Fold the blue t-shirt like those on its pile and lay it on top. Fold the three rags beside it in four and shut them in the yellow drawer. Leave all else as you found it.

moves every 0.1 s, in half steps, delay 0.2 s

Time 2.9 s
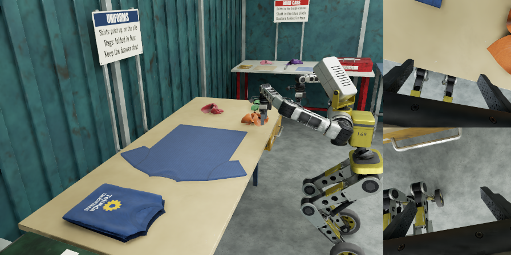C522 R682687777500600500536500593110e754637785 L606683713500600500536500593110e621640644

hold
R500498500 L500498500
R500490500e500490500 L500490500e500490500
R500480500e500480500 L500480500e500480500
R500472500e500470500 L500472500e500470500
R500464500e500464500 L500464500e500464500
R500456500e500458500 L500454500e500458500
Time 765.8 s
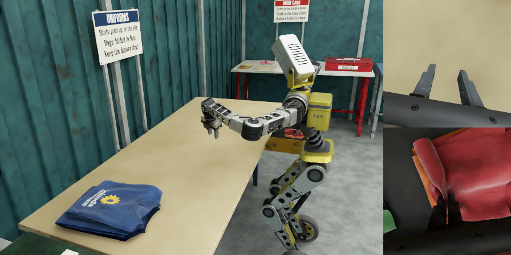C522 R686736780500600500540500592005e699611766 L519669634511592537566521428039e557631557

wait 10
R502492502
R506482501
R506476501
R506476501
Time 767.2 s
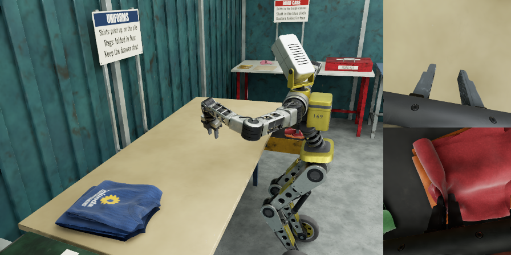C522 R686735780500600500540500592005e700610765 L519669634511592537566521428039e557631557

R504478504
R506478503500502502500
R507478505
R507480507500500500500
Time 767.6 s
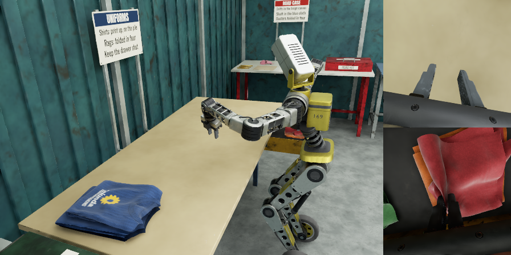C522 R687730781500600500540500592005e702606762 L519669634511592537566521428039e557631557

R507480509
R507478507
R507478507
R505480506
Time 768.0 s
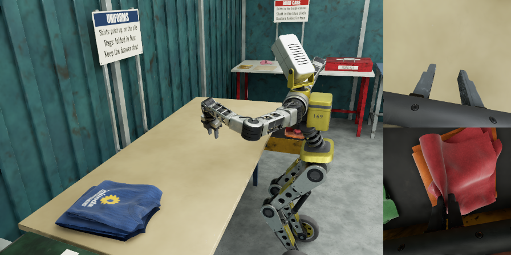C522 R689725782500600500541500591005e704603758 L519669634511592537566521428039e557631557

R503488506
R502496502
hold
hold
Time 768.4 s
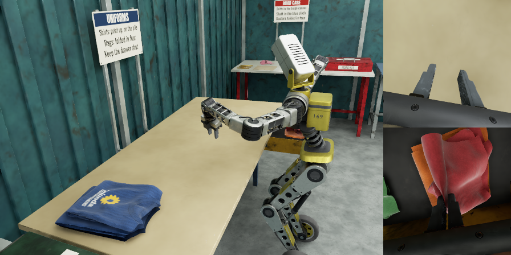C522 R690722783500600500540500591005e706602756 L519669634511592537566521428039e557631557

hold
hold
R492502505
R485504510
R483506512
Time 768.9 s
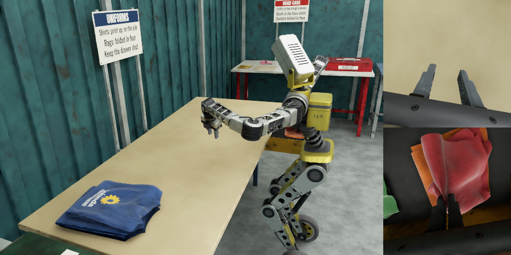C522 R690722784500600500541500591005e706602757 L519669634511592537566521428039e557631557

R485506514
R485506514
R483506512
R483506512
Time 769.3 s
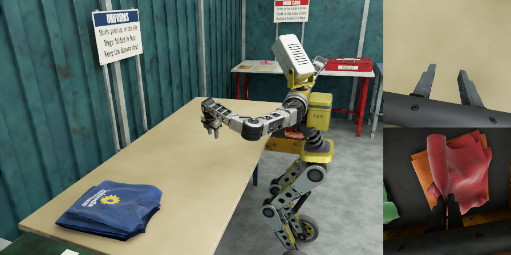C522 R686723787500600500541500591005e704604759 L519669634511592537566521428039e557631557

R485506512
R483510510
R481514510
R481518508
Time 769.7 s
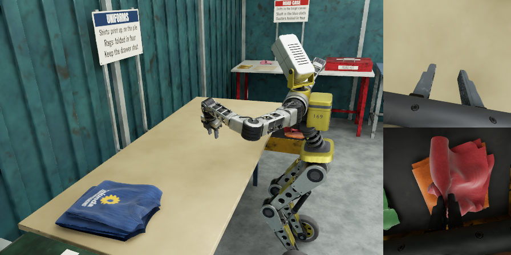C522 R683725789500600500541500591005e703606761 L519669634511592537566521428039e557631557

R481518508
R481518508
R483518508
R486518505
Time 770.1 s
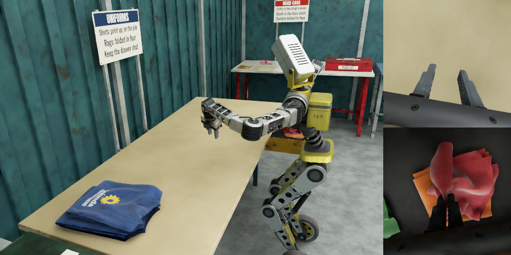C522 R678729791500600500540500591005e701610764 L519669634511592537566521428039e557631557

R490518503
R492520501
R494518501
R496512500500500498500
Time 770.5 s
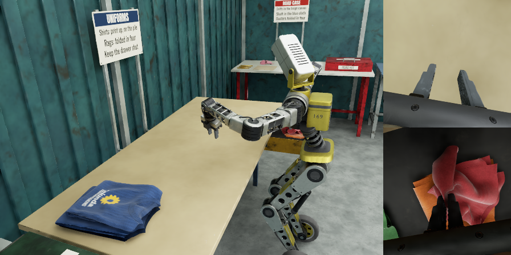C522 R676733792500600500541500591005e699614767 L519669634511592537566521428039e557631557

hold
R500500500500500500490
hold
hold
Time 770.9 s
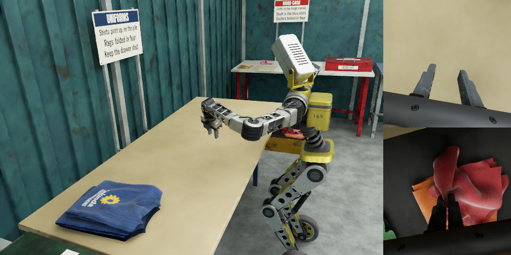C522 R676734792500600500541500591004e698615768 L519669634511592537566521428039e557631557

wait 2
R504484504
R509466507
R513458509
R513458507
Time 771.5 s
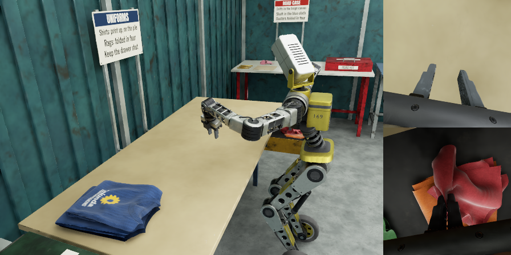C522 R676732792500600500541500591004e700612766 L519669634511592537566521428039e557631557

R511458507
R511458507
R511458507
R511458507
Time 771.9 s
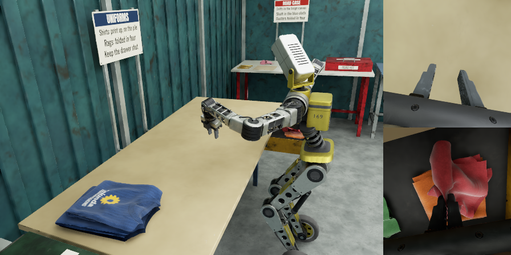C522 R679723794500600500541500591004e703606762 L519669634511592537566521428039e557631557

R513458507
R513456507
R511454505
R510454503
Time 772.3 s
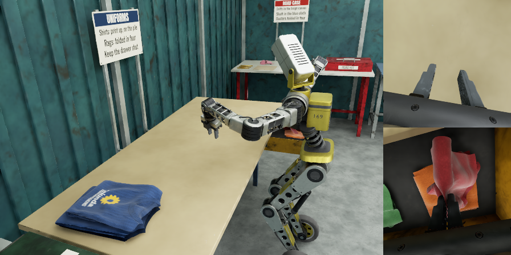C522 R681713795500600500541500591004e706601756 L519669634511592537566521428039e557631557

R513454505
R513454505
R513454505
R513454505
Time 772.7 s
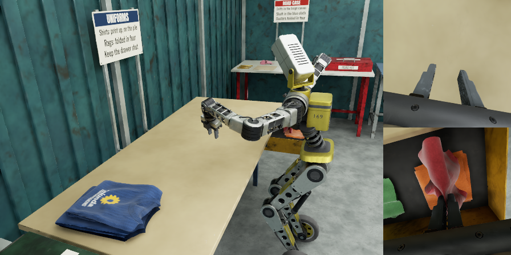C522 R684703796500600500541500591004e709597751 L519669634511592537566521428039e557631557

R513454505
R511454507
R509454505
R505454506
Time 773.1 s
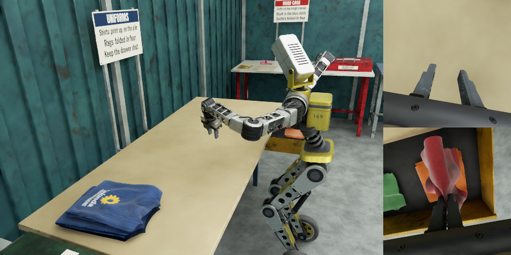C522 R686693797500600500541500591004e711593745 L519669634511592537566521428039e557631557

R503456506
R503456506
R502454504
R502452504
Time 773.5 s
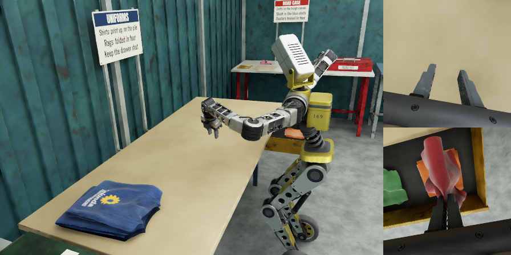C522 R687683798500600500541500591004e712590741 L519669634511592537566521428039e557631557

R503454506
R503458506
R500474504
hold
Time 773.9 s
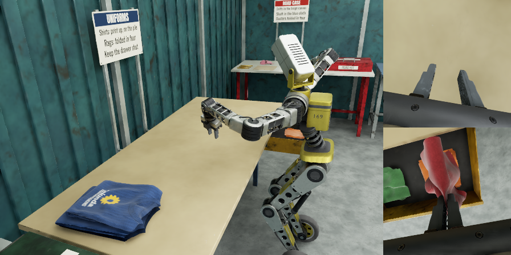C522 R688673799500600500541500591004e712588738 L519669634511592537566521428039e557631557

R500500500
hold
R500500500502500500500
hold
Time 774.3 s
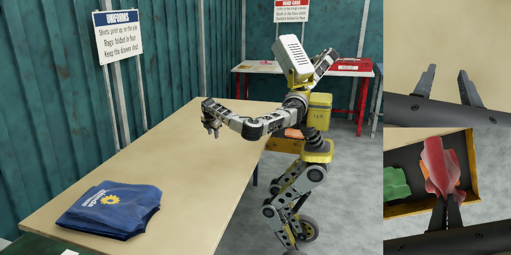C522 R688671799500600500541500591004e712588737 L519669634511592537566521428039e557631557

hold
hold
hold
hold
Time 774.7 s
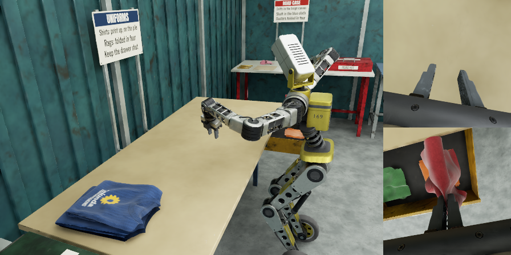C522 R688671799500600501541499591004e712588737 L519669634511592537566521428039e557631557

hold
hold
hold
hold
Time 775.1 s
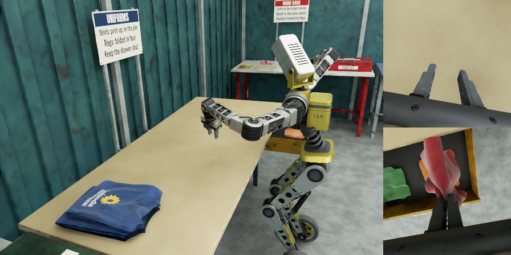C522 R688671799500600501541499591004e712588737 L519669634511592537566521428039e557631557

hold
hold
hold
hold
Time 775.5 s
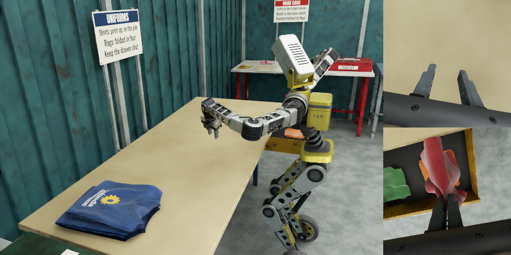C522 R688671799500600501541499591004e712588737 L519669634511592537566521428039e557631557

hold
hold
hold
hold
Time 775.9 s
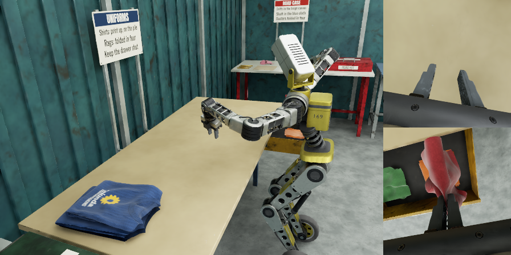C522 R688671799500600501541499591004e712588737 L519669634511592537566521428039e557631557

hold
Re516518498
Re532538497
Re536550498
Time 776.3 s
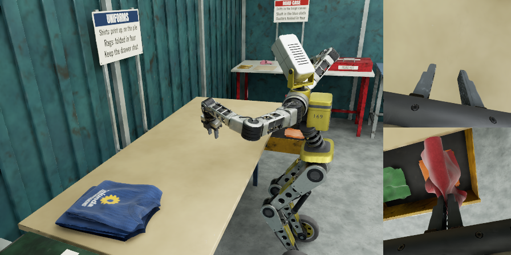C522 R688671799500600501541499591004e713589737 L519669634511592537566521428039e557631557

Re534554501
Re530556501
Re526556501
Re524560504
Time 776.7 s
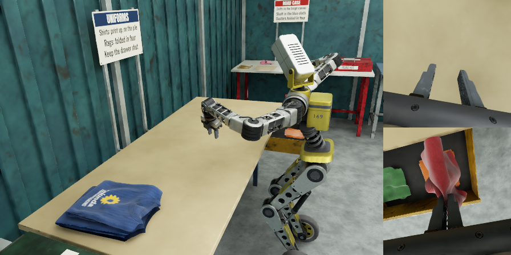C522 R688671799500600501541499591004e721601737 L519669634511592537566521428039e557631557

Re520558504
Re517556504
Re513560507
Re509562509
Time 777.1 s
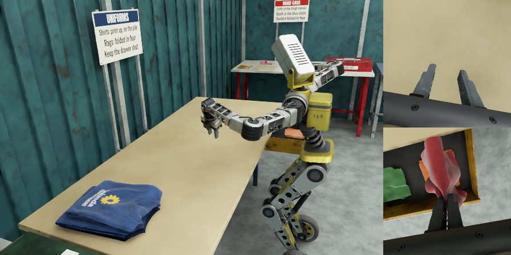C522 R688671799500600501541499591004e725613737 L519669634511592537566521428039e557631557

Re507562507
Re501546510
hold
hold
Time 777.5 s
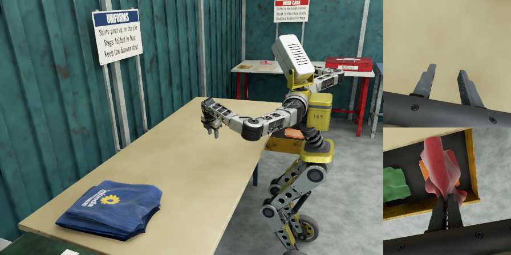C522 R688671799500600501541499591004e727625739 L519669634511592537566521428039e557631557

hold
hold
hold
R488480501503500506500
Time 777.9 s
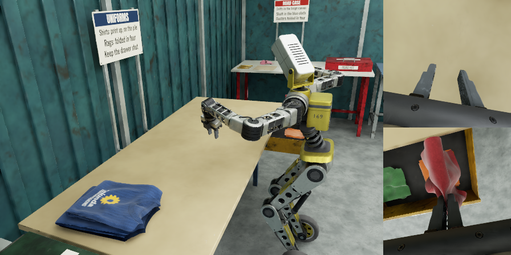C522 R688671799500600500540499591004e727626739 L519669634511592537566521428039e557631557

R478458502503500510500
R472450503505500512500
R472450505505500512500
R472450505505500512500
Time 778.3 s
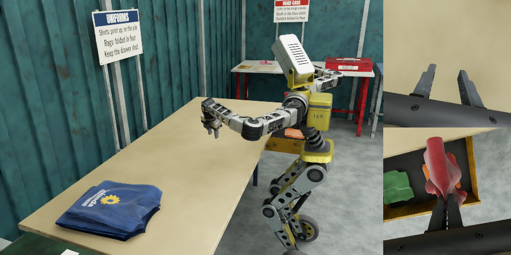C522 R684664800495600503541500591004e726625740 L519669634511592537566521428039e557631557

R470454501503500512500e495486507
R457470488503500508500e494478505
R443486476
R437494470502500502500
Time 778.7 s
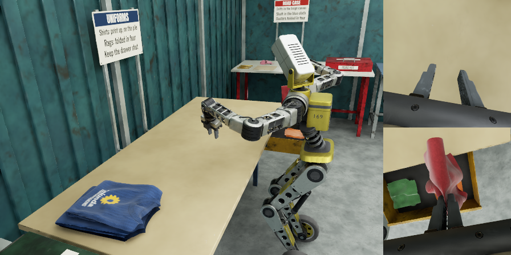C522 R677655799487599506541500591004e725623741 L519669634511592537566521428039e557631557

R437496468500500504500
R437496468
R437496468500500502500
R435496468
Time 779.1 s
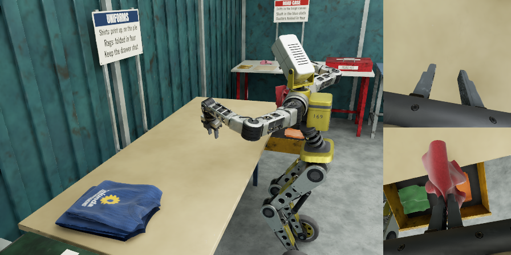C522 R663654793486599506541500591004e723622745 L519669634511592537566521428039e557631557

R435496468500500504500
R435496468
R437496468502500502500
R437496468502500502500
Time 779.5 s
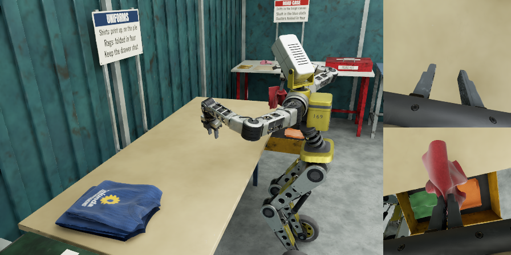C522 R649653786484598507541500591004e719621751 L519669634511592537566521428039e557631557

R437496468
R437496468500498504500
R437494470
R437494470500500502500
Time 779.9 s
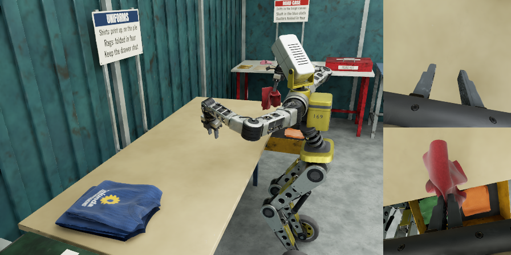C522 R635652779483598508540500591004e711621759 L519669634511592537566521428039e557631557

R437496468500500502500
R440498464
R446500459
R449502457
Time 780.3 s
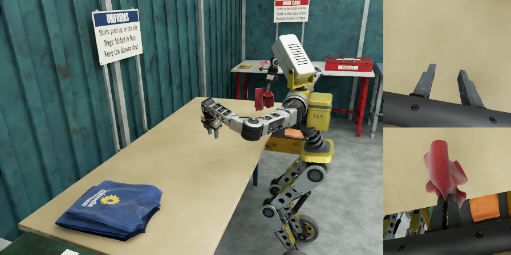C522 R622651772481598508540500592004e699625769 L519669634511592537566521428039e557631557

R449502457
R447500457e421526530
R447500457
R449502457e418516520
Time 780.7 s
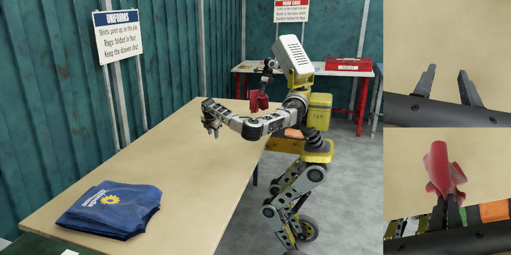C522 R610651763481598508540500592004e682630777 L519669634511592537566521428039e557631557

R449502457e421508514
R447500457500500502500e422500508
R447500457e428492505
R449500457e436482500 Le500502500
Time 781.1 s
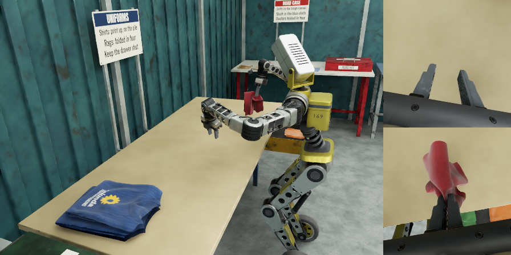C522 R599652753481598508540500592004e665633780 L519669634511592537566521428039e557631557

R449500457e439476496 Le498502500
R449502457e441470492
R450502459e443470490 Le502496502
R447500457e440470486
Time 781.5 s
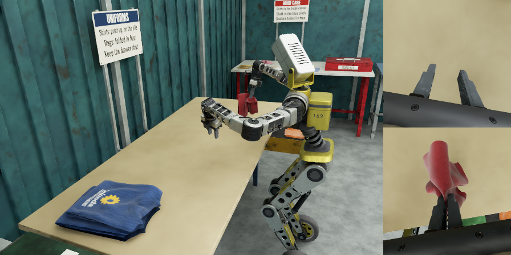C522 R588652744481598508540500592004e651628779 L519669634511592537566521428039e557631557

R447500457e442470484
R449502457e438478478
R449500457e440486478
R449500457
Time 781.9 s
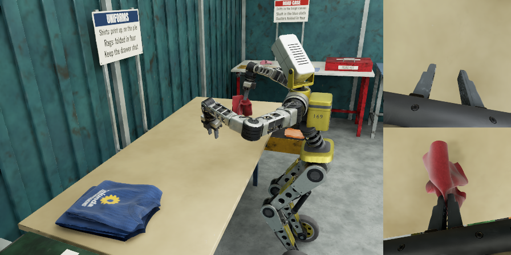C522 R577652735481598508540500591004e638622776 L519669634511592537566521428039e557631557

R449500457
R457504450
R466504443
R468504439
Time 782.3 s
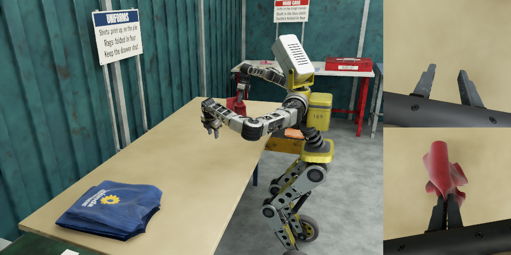C522 R566653725481598508540500592004e625620770 L519669634511592537566521428039e557631557

R468504439
R468506439
R470504439
R470504439
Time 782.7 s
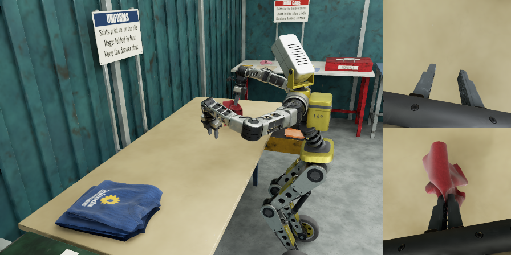C522 R559654712481598508540500592004e613619762 L519669634511592537566521428039e557631557

R468504439e457488452
R468504439
R472504442
R482502464
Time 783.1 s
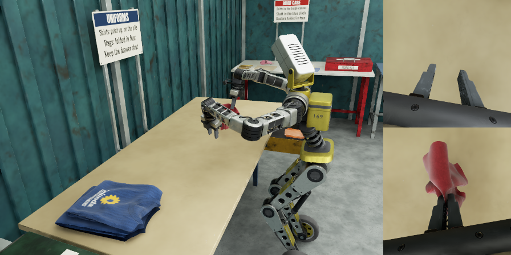C522 R552655699481598508540500592004e603617751 L519669634511592537566521428039e557631557

hold
hold
hold
hold
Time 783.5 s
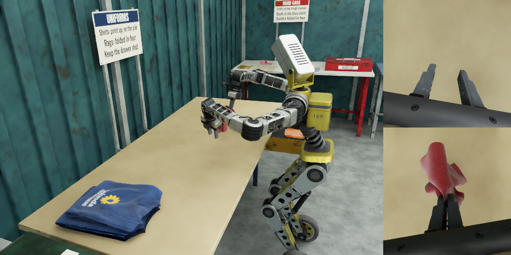C522 R550655694481598508540500592004e600617747 L519669634511592537566521428039e557631557

hold
R500500500
hold
hold
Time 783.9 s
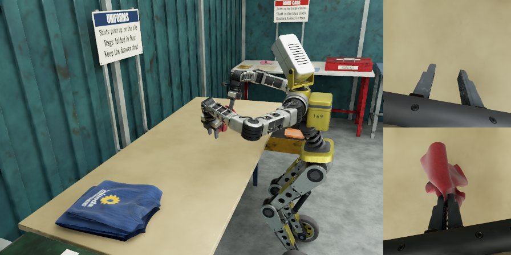C522 R550655694481598508540501592004e600617748 L519669634511592537566521428039e557631557

hold
hold
hold
hold
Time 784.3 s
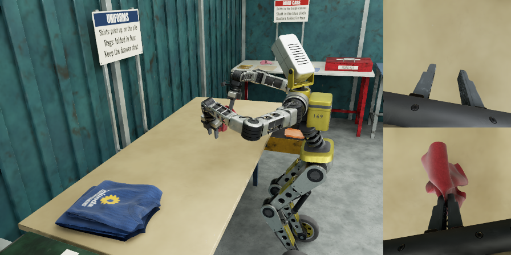C522 R550655694481598508540500592004e600617748 L519669634511592537566521428039e557631557

hold
hold
hold
hold
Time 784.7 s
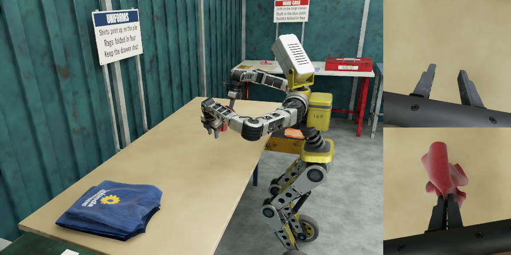C522 R550655694481598508540500592004e600617748 L519669634511592537566521428039e557631557

hold
hold
hold
hold
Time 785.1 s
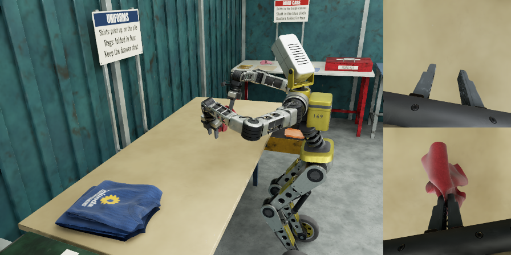C522 R550655694481598508540500592004e600617748 L519669634511592537566521428039e557631557

hold
hold
hold
hold
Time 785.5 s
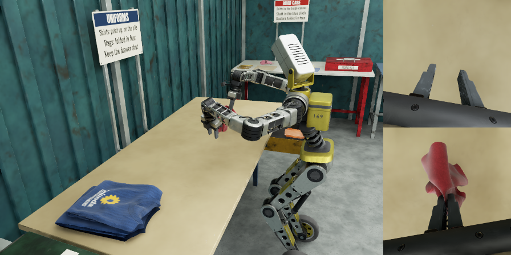C522 R550655694481598508540500592004e600617748 L519669634511592537566521428039e557631557

hold
R500516500500500496500 L503500508498494498506
R500534500499500494500 L508500517496490498511
R500542500499500492500 L510502521494488499500
R500540502497500494500 L510502521494488499503
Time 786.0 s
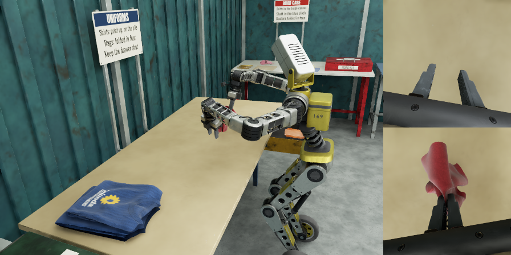C522 R550657694482598508540500592004e600619747 L520669635510593536568520429050e556630558

R505530514496500496500 L510502523494490499500
R513520527494500497500 L513504527494492499504
R515514533492500497500 L513504529494490499500
R513512531492500499500 L513504527494490499503
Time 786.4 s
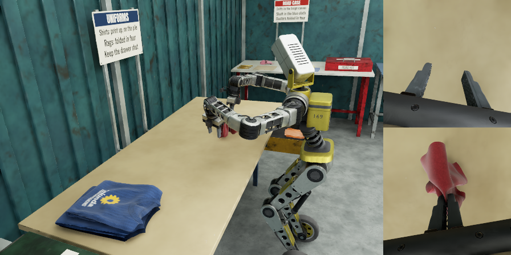C522 R551665696486599505540501592004e602624751 L522669640509594532573516434057e553630561

R513512531492500499500 L515506527494492501500
R513514531494498497500 L515506527492492501503
R513518531494498497500 L513504527494492499500
R513520531494500499500 L513504527494492499500
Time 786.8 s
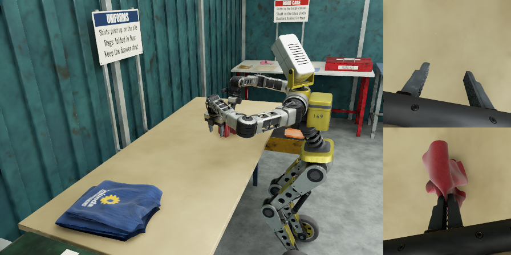C522 R554667703488599499540506591004e607627758 L525671646507596528578513438063e551630566

R513520529 L513506525494492501500
R513520529496500498500e531508527 L513506527494494501505
R513522529494500499500 L511506527494494501500
R513522531494500499500 L511506525494492499500
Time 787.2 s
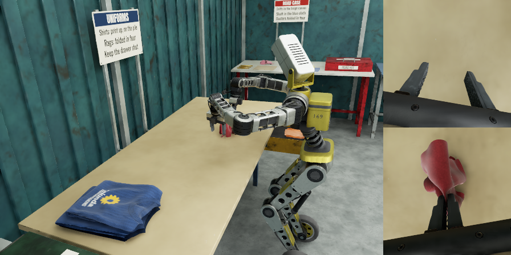C522 R557672709488599495540509591004e613630763 L528672651506597524581510443068e548629571

R513522529494500499500 L513506525494492499500
R513520527494500499500 L513506525494494501505e489488529
R511522527496500498500 L513506527494494501500
R511526525496500498500 L513506527494494501500
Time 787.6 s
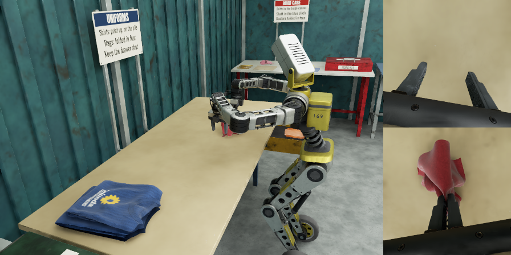C522 R559676715490599490540513591004e620634768 L531673657505598520584506447073e545628578

R510528521498500496500 L513506525494494501500
R510528521498500496500 L513506525494494501505
R508528523496500498500 L513508525494494501500
R508526523496500498500 L513508527494494501500
